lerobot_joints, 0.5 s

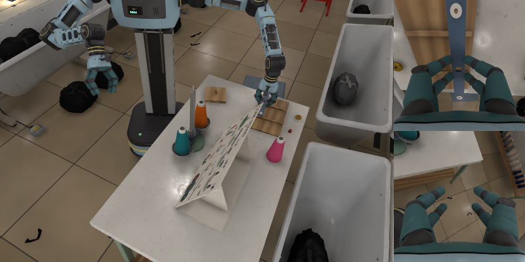R joints 48 38 -49 119 36 -85 99, 543 -107 251, 63 17 -76, 63 -69 36, 50, tips 18 -33 131, 19 33 131, -19 33 131, -19 -33 131. L joints 60 88 -88 80 95 -62 58, 365 585 68, 0 0 -100, -37 -93 0, 17, tips 19 14 130, 19 -19 131, -19 -18 131, -19 16 130. Torso joints 678. Base. Camera 1357 250 942, -67 1 -74, -2 100 3
{"right_j1.pos": 48.0, "right_j2.pos": 38.0, "right_j3.pos": -49.2, "right_j4.pos": 118.5, "right_j5.pos": 36.4, "right_j6.pos": -84.8, "right_j7.pos": 99.0, "right_grip.pos": 44, "right_thumb_x.pos": 18.5, "right_thumb_y.pos": -32.6, "right_thumb_z.pos": 131.3, "right_index_x.pos": 18.6, "right_index_y.pos": 33.2, "right_index_z.pos": 130.9, "right_middle_x.pos": -18.6, "right_middle_y.pos": 32.8, "right_middle_z.pos": 131.2, "right_ring_x.pos": -18.6, "right_ring_y.pos": -33.0, "right_ring_z.pos": 131.2, "left_j1.pos": 60.1, "left_j2.pos": 88.5, "left_j3.pos": -88.3, "left_j4.pos": 79.5, "left_j5.pos": 94.7, "left_j6.pos": -61.9, "left_j7.pos": 58.0, "left_grip.pos": 15, "left_thumb_x.pos": 19.2, "left_thumb_y.pos": 14.2, "left_thumb_z.pos": 129.6, "left_index_x.pos": 18.6, "left_index_y.pos": -19.1, "left_index_z.pos": 130.6, "left_middle_x.pos": -18.6, "left_middle_y.pos": -17.9, "left_middle_z.pos": 130.7, "left_ring_x.pos": -18.6, "left_ring_y.pos": 15.5, "left_ring_z.pos": 130.3, "t1.pos": 678.2, "forward.pos": 0.0, "left.pos": 0.0, "turn_left.pos": 0.0}

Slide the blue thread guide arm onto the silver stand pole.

{"right_j1.pos": 48.0, "right_j2.pos": 38.1, "right_j3.pos": -49.2, "right_j4.pos": 118.6, "right_j5.pos": 36.3, "right_j6.pos": -84.7, "right_j7.pos": 99.0, "right_grip.pos": 45, "right_thumb_x.pos": 18.5, "right_thumb_y.pos": -32.8, "right_thumb_z.pos": 131.4, "right_index_x.pos": 18.6, "right_index_y.pos": 33.3, "right_index_z.pos": 130.8, "right_middle_x.pos": -18.6, "right_middle_y.pos": 33.6, "right_middle_z.pos": 131.3, "right_ring_x.pos": -18.6, "right_ring_y.pos": -33.8, "right_ring_z.pos": 131.3, "left_j1.pos": 63.8, "left_j2.pos": 88.6, "left_j3.pos": -84.2, "left_j4.pos": 82.1, "left_j5.pos": 92.3, "left_j6.pos": -69.6, "left_j7.pos": 61.0, "left_grip.pos": 2, "left_thumb_x.pos": 18.9, "left_thumb_y.pos": -8.5, "left_thumb_z.pos": 117.1, "left_index_x.pos": 18.6, "left_index_y.pos": 17.2, "left_index_z.pos": 109.0, "left_middle_x.pos": -18.6, "left_middle_y.pos": 18.3, "left_middle_z.pos": 108.2, "left_ring_x.pos": -18.6, "left_ring_y.pos": -19.2, "left_ring_z.pos": 108.3, "t1.pos": 678.2, "forward.pos": -0.1, "left.pos": 0.2, "turn_left.pos": 0.0}
